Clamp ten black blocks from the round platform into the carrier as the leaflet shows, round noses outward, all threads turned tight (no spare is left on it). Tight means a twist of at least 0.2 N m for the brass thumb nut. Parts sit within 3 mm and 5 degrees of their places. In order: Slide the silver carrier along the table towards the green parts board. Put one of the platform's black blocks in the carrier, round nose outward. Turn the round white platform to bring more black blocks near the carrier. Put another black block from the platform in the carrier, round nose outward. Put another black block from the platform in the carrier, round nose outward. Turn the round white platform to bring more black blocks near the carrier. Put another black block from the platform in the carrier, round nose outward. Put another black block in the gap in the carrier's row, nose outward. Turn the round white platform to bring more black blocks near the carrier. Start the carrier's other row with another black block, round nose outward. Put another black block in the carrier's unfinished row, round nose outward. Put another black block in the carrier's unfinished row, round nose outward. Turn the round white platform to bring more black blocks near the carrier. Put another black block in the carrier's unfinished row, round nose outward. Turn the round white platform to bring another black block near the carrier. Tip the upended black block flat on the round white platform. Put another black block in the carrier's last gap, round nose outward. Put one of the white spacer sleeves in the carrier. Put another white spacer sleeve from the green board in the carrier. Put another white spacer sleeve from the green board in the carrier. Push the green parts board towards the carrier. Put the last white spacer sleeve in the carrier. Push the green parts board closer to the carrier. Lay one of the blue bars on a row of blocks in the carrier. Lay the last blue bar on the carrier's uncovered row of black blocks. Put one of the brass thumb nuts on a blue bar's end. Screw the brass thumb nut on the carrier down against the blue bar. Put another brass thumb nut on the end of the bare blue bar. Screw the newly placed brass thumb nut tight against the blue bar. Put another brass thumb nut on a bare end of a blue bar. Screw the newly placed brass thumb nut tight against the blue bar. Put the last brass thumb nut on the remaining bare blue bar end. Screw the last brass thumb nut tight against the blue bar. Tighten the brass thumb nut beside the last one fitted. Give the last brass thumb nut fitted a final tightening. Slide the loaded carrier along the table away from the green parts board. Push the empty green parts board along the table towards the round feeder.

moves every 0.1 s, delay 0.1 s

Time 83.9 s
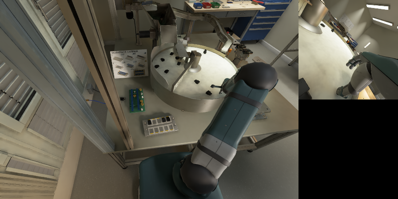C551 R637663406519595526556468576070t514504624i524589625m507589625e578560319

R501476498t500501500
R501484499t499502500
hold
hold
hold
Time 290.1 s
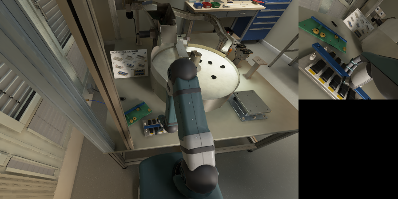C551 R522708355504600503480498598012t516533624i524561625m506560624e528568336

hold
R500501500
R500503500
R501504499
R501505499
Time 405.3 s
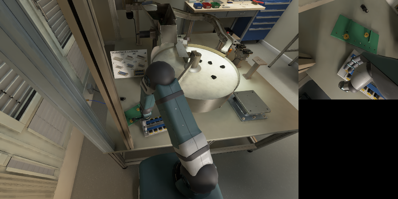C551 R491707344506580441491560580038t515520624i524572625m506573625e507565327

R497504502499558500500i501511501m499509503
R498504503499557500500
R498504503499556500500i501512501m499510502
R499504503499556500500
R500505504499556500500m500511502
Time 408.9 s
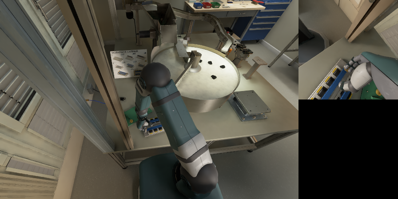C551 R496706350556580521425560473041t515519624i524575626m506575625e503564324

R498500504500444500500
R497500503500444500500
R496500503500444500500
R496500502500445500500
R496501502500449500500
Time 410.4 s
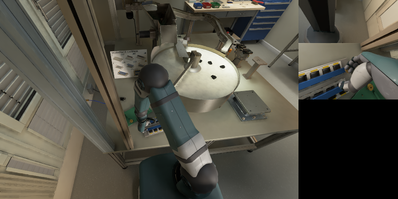C551 R496708351544580541442560445038t515520624i524572625m507572624e502565325

R501504497501559500500i500506501
R500504497500560500500i500506501m500506502
R499505498500560500500
R499505498500560500500i500507501m499506502
R498505498500560500500m499507502
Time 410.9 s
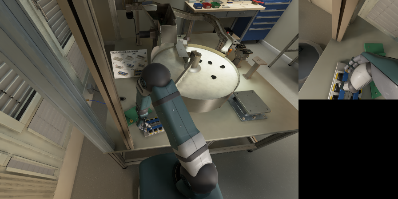C551 R496707347558580482424560524038t515520624i524573625m507573625e504566326

R498504498500560500500i500508501
R498504499500559500500m499508502
R497504500499559500500i501509501
R497504501499559500500m499508502
R497504502499559500500m499509502
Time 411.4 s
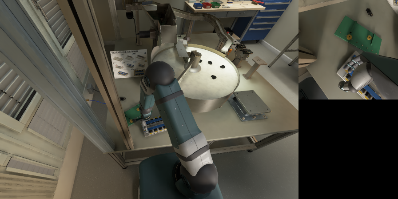C551 R492708345513580442483560578038t515520624i523572625m507573625e507565327

R497504502499558500500i501510501
R497504503499557500500
R498504503499556500500i501511501m499510502
R499504503499556500500i502511501
R499504504499556500500
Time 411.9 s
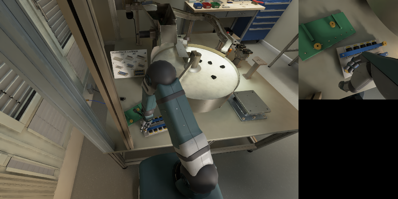C551 R488708347456580459558560555038t515520624i523573625m506573625e508564327

R500505504499555500500i502511501m500510502
R501505504500554500500
R501505504500551500500i503512501m500511503
R501505503500533500500m501511503
R500505502500513500500
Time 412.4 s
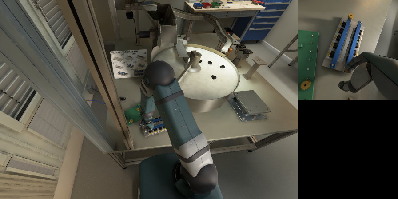C551 R488708351441580513578560484038t515520624i523573625m506573625e506563325

R500505501i503512501
R500505501500501500500i503513501m501512502
hold
R500504501
R500501501
R499497502500497500500
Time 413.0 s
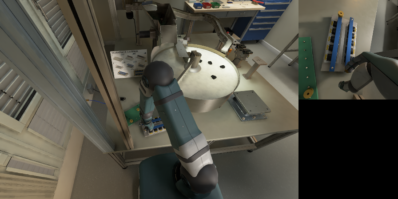C551 R488707351443580519576560474039t515520624i524573625m506574625e506563325

R499498500500479500500i503512500m501510502
R499500498501459500500m501506501
R500501496501449501500i501505500m501503501
R500502496500447500500i500503500m501501500
R500502497500446500500i500501500m500499500
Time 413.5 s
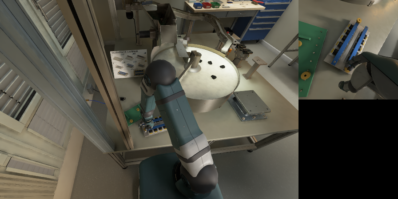C551 R487706349441580490579560513047t515519624i525582626m507582627e507562325

R500502496500445500500i500499500m500498499
R502502496500445500500i500498500m499497499
R503502496500445500500i500497500m499495499
R503501497500444500500i499496500m499495499
R504501497500444500500i499496500
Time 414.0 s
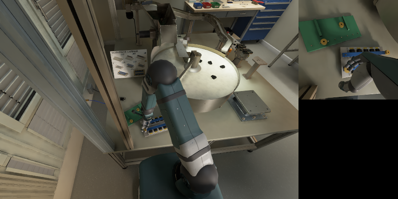C551 R489706345476580444531560573045t515519624i525579626m507578626e508563326

R505500499500444500500i499496500
R505500500500443500500
R505500501500442500500
R505500502500442500500
R504500503500442500500
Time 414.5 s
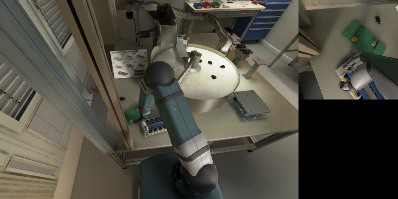C551 R494706345536580452452560564040t515519624i524575626m506575625e506564326

R503500504500442500500
R503500504500442500500
R502500504500442500500
R501500505500442500500
R500500505500442500500
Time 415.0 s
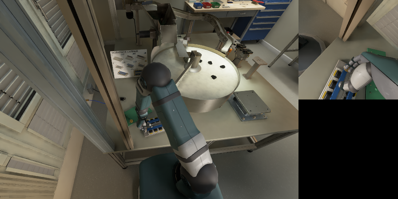C551 R497706349560580508421560489040t515519624i524575626m506575625e504564325

R498500505500443500500
R497500504500443500500
R497500503500444500500
R497500503500445500500
R496500502500445500500
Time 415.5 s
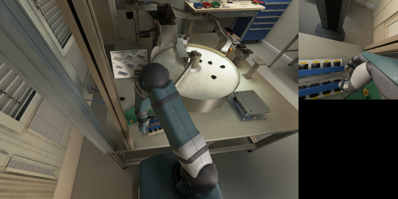C551 R494706353523580556470560426040t515519624i524575626m506575625e502563323

R496501501500449500500
R498504500500468500500
R500507499500491500500
R502506499500520500500
R503504500500543500500
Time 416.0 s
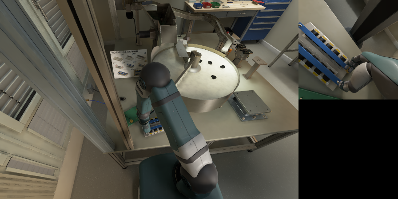C551 R491708354483580558523560423038t515519624i524572625m506573625e503564324

R504503500500554500500i500504500m501503501
R504503499500556500500
R504503498501557500500i501505500m501504501
R503503498501558500500i501505501m501504502
R503503497500558500500i501506501m500505502
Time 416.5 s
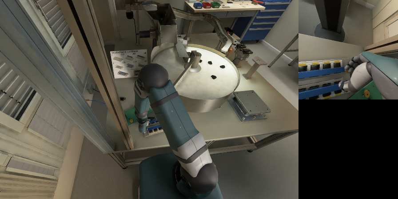C551 R495708352534580549455560434037t515520624i523572625m506572624e502565324

R502504497500559500500
R501504497500559500500m500505502
R501504497500559500500i501506501
R500504497500560500500
R499504497500560500500i500507501m500506502
